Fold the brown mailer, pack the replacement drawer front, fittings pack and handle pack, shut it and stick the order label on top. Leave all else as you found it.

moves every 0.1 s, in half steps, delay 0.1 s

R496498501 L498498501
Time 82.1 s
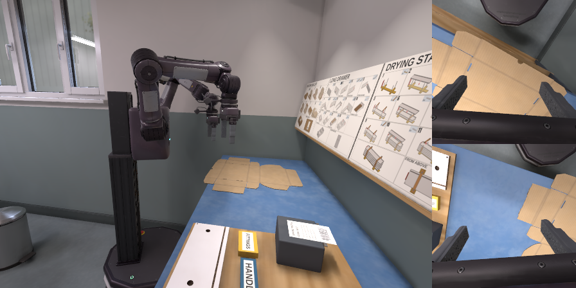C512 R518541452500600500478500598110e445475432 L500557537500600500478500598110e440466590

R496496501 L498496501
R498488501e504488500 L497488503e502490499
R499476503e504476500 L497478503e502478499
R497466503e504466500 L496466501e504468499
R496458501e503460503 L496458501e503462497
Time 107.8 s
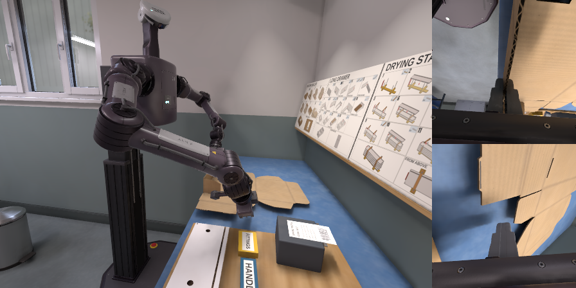C512 R540601421532572561495436577000e450517365 L503593504489578438598500483003e481501605

R505518532498498501500 L499494503
R505512537
R503502537497498499500
R501476525498500501500 L497500499496500501500
R500448517499500503500
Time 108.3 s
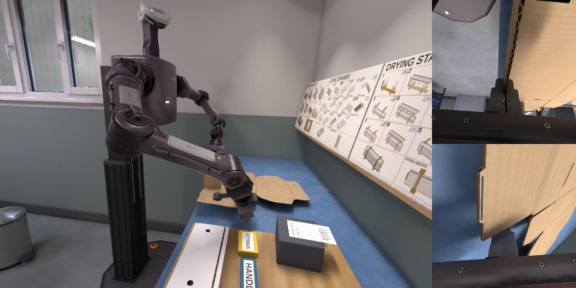C512 R541606429531574560494438578000e454521369 L503591504489576436599500483003e479500606

R502444516501500504500e510480492 L497504499501500502500
R502454527506500504500 L497508497503500501500
R503466537507500506500 L498512494504500500500
R506476545508500505500 L498514494506500500500
R508486550508500505500 L498514494506500500500
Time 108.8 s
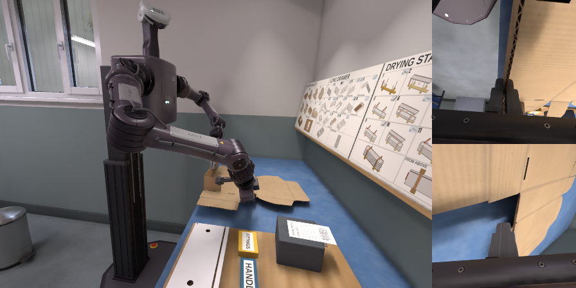C512 R542594436528573562497436577000e456518368 L503593504490578438599500483003e480501606

R508494555507500506500 L496514495506502500500
R510504560496502508500 L497514497506502500500
R508514563488504509500 L495514498506502500500
R508524563483504511500
R509534559479502512500 L496502500
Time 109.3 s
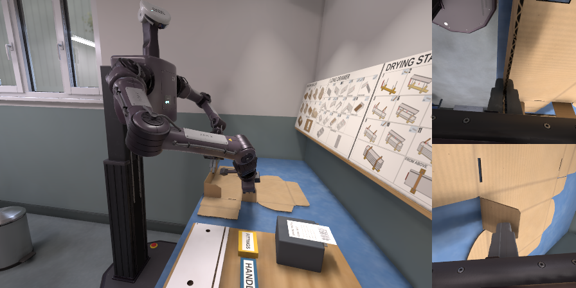C512 R545594452524575562503436577000e464522375 L503597503491582443599499483003e483504603

R507546548479502512500e556508558
R504552535480504510500e548506555
R500536517487502505500 L497502499499500503500
R496508506494500502500
R489464498491502505500
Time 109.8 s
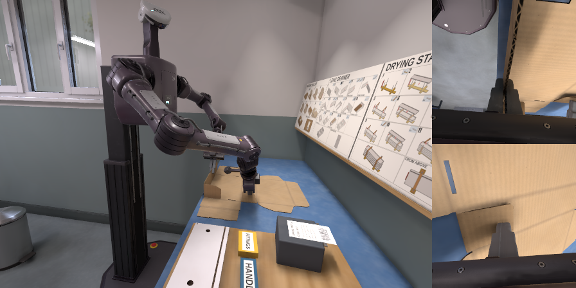C512 R547605463517586547510451586000e477525388 L503597503491582444599499483003e483504603

R479426495485502510513
R465410485484500519500 L497498499
R448418475485498529531 L494496500
R440436460488496536500e532446499 L478496504
R438458448489494540540e531436497 L462496506
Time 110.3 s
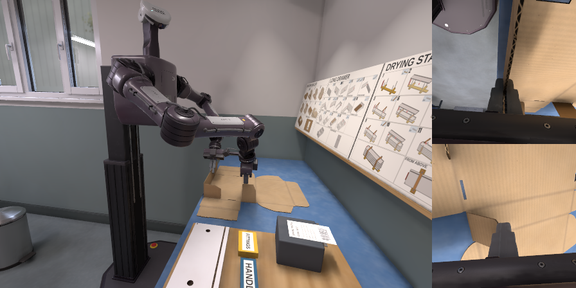C512 R540588460505593536516463592000e481517387 L503597503491582444599499483003e483504603

R450480433492488541535e534432505 L453498507
R465496428494484541500e542428521 L451498505
R484500451496488525500e532452522 L452500507
R497498482499496509500e514480514 L458500507
L472500504
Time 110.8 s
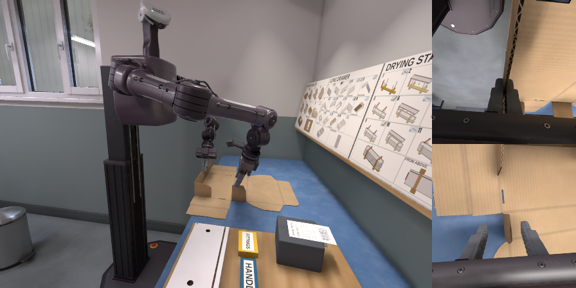C512 R530583446471591528517476596050e489501388 L491596505491582444599499483003e478502607

R496498500
hold
hold
hold
hold
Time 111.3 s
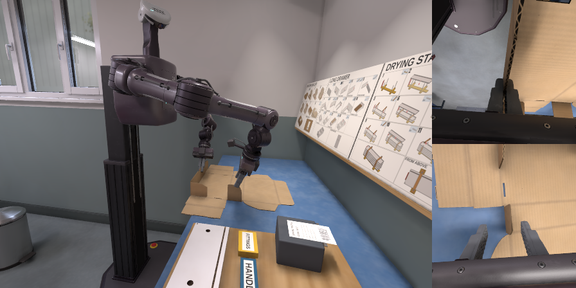C512 R529583445470591528517476596050e490501389 L488596506491582444599499483003e476501607

R497498499 L499500498
R497498497
R497498497
hold
hold
R500512517491498505497e523494538 L497500499
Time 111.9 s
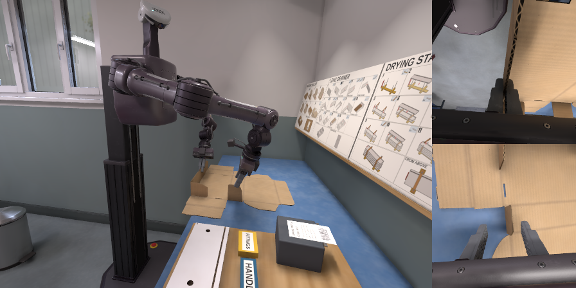C512 R529583445470591528517476596050e490500389 L488597506491582444599499483003e476501607

R500526530485496510500e544490573
R502534527487496511500e539494575
R499538513500498511485e527500556
R495540504513496512500e514508544
R493540498523496511492e511516536
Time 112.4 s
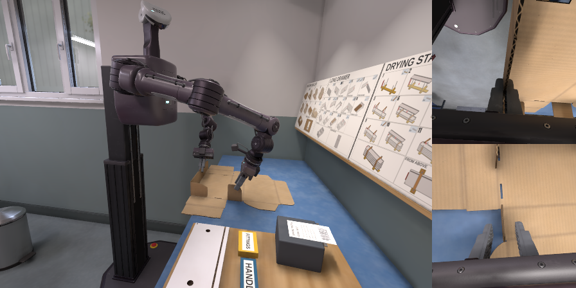C512 R530592450460589522516483597033e497499402 L488597506491582443599499483003e476501607

R492544495528496511500e506522540
R493542494525496510500e507526553
R497524497515498505500
hold
hold
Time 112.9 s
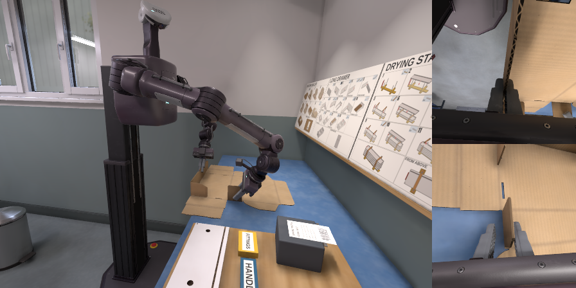C512 R529601450452579537515466593025e499504412 L488597506491582444599499483003e476501607

R495498498499500498475
hold
hold
hold
hold
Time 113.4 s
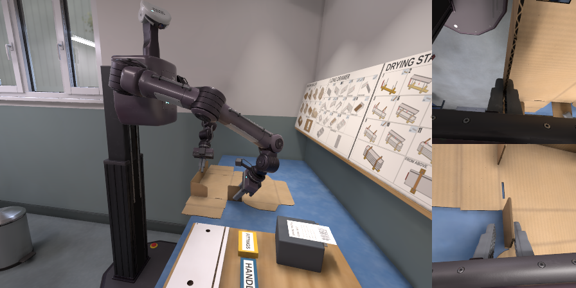C512 R529601449453580537515466593024e499504411 L488597506491582444599499483003e476501607

hold
hold
hold
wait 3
R491498499498500490500
R487494499498500477500
